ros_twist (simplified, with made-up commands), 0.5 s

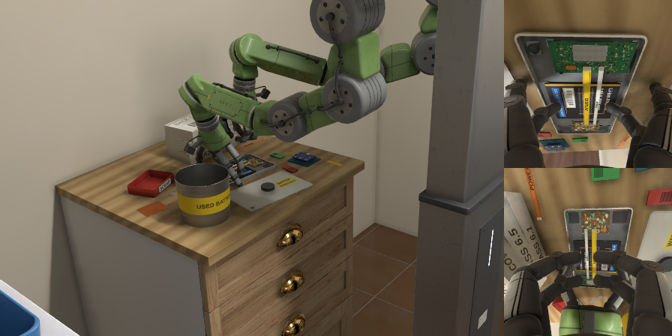R 513 89 982, 13 8 -99, -98 13 -12, 13, tips 19 -15 131, 18 15 130, -18 15 130, -18 -15 131. L 519 151 909, -1 -27 -96, 99 -13 2, 126, tips 19 90 138, 18 -90 139, -18 -48 142, -18 35 144. Base. Camera -632 1230 1628, 63 -65 -41, -74 -67 -6

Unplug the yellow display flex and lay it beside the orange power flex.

right_twist: {linear: {x: -0.005, y: 0.008, z: -0.124}, angular: {x: 0.01, y: 0.00, z: 0.00}}
right_gripper: {position: 0.013}
right_thumb: {thumb_x: 0.000, thumb_y: 0.000, thumb_z: 0.000}
right_index: {index_x: 0.000, index_y: 0.000, index_z: 0.000}
right_middle: {middle_x: 0.000, middle_y: 0.000, middle_z: 0.000}
right_ring: {ring_x: 0.000, ring_y: 0.000, ring_z: 0.000}
left_twist: {linear: {x: 0.000, y: 0.000, z: 0.000}, angular: {x: 0.00, y: 0.00, z: 0.00}}
left_gripper: {position: 0.126}
left_thumb: {thumb_x: 0.000, thumb_y: 0.000, thumb_z: 0.000}
left_index: {index_x: 0.000, index_y: 0.000, index_z: 0.000}
left_middle: {middle_x: 0.000, middle_y: 0.000, middle_z: 0.000}
left_ring: {ring_x: 0.000, ring_y: 0.000, ring_z: 0.000}
cmd_vel: {linear: {x: 0.000, y: 0.000}, angular: {z: 0.000}}
